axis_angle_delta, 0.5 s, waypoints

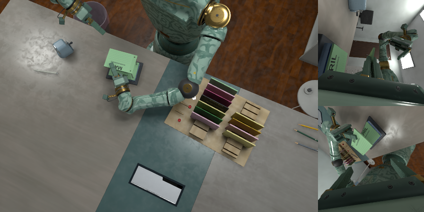R 415 -189 985, -12 62 -77, -28 -77 -57, 110. L 500 -72 876, -51 -86 5, -7 10 99, 5. Base. Camera 765 429 1991, -20 -17 -96, -59 81 -2

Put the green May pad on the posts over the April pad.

right position: 0.0 0.0 0.0
left position: -0.1 0.3 -1.6; rotation: 0.01 0.08 -1.00 0.5; gripper: 0.0
base: 0.0 0.0 0.0
